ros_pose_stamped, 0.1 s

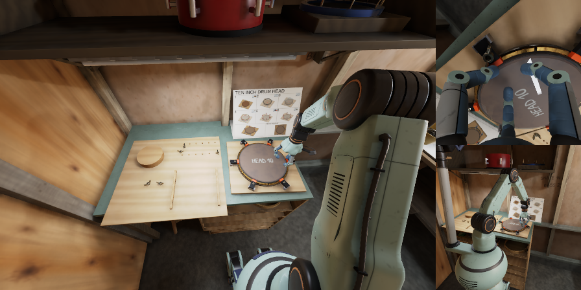R 458 -187 67, -1 0 -100, -39 92 0, 41, tips 0 -25 145, 27 15 147, -26 15 146. Base. Head -5 50. Camera 48 204 707, 64 -6 -77, -9 -100 0
pose: {position: {x: 0.4577, y: -0.1868, z: 0.0669}, orientation: {x: 0.197, y: -0.980, z: 0.000, w: 0.004}}
gripper: {position: 0.0413}
thumb: {thumb_x: 0.0000, thumb_y: -0.0252, thumb_z: 0.1451}
index: {index_x: 0.0266, index_y: 0.0150, index_z: 0.1466}
middle: {middle_x: -0.0262, middle_y: 0.0149, middle_z: 0.1461}
base: {forward: 0.0000, left: 0.0000, turn_left: 0.000}
head: {pan: -0.088, tilt: 0.872}

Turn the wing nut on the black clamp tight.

pose: {position: {x: 0.4684, y: -0.1989, z: 0.0662}, orientation: {x: 0.198, y: -0.980, z: 0.000, w: 0.003}}
gripper: {position: 0.0440}
thumb: {thumb_x: 0.0000, thumb_y: -0.0293, thumb_z: 0.1461}
index: {index_x: 0.0262, index_y: 0.0148, index_z: 0.1459}
middle: {middle_x: -0.0258, middle_y: 0.0153, middle_z: 0.1459}
base: {forward: 0.0001, left: 0.0002, turn_left: 0.000}
head: {pan: -0.086, tilt: 0.872}
